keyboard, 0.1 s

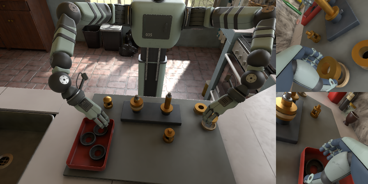R -144 531 414, 14 97 19, 80 0 -60, 61, tips 12 3 105, 18 76 105, 3 76 105, -11 72 102. L 306 542 429, -1 100 0, 92 1 38, 46, tips 13 -11 105, 18 -71 105, 3 -69 105, -11 -64 102. Base. Camera 610, 1 69 73, 100 -1 0

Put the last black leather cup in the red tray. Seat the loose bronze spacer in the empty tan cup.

R> d2 r3 w22 k2 q1 j1 x4 thumb 0 2 0 index 0 -1 0 L> x15
